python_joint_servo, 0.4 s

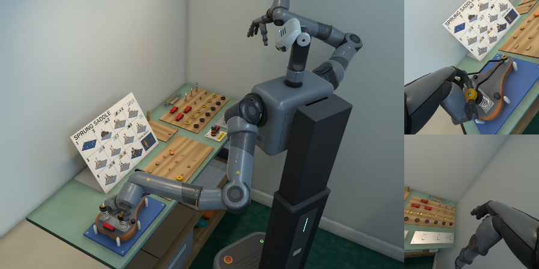R joints 61 87 -32 123 80 -85 52, 551 -254 500, 0 0 -100, 100 0 0, 96, tips 17 -13 122, 29 106 123, 6 107 125, -18 107 121. L joints -51 34 48 106 78 -58 -32, 169 662 131, -2 -1 -100, -98 -22 2, 10, tips 16 -28 107, 26 -65 108, 6 -44 67, -13 -40 59. Torso joints 758. Base. Camera -789 953 1287, 65 -44 -62, -54 -84 3
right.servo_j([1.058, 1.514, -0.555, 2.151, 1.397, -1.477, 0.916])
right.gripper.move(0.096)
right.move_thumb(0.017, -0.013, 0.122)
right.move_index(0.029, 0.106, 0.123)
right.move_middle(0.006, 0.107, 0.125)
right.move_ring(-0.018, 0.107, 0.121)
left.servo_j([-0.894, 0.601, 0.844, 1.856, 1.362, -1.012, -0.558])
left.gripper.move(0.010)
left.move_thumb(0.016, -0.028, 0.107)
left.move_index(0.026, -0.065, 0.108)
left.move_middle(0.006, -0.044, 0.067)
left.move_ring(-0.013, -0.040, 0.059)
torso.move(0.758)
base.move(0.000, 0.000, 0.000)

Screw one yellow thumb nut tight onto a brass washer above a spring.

right.servo_j([1.055, 1.514, -0.556, 2.151, 1.394, -1.474, 0.916])
left.servo_j([-0.729, 0.866, 0.827, 1.470, 1.748, -1.485, -1.450])
left.gripper.move(0.000)
left.move_thumb(0.018, -0.035, 0.104)
left.move_index(0.026, -0.057, 0.105)
left.move_middle(0.006, -0.045, 0.064)
left.move_ring(-0.013, -0.041, 0.058)
torso.move(0.759)
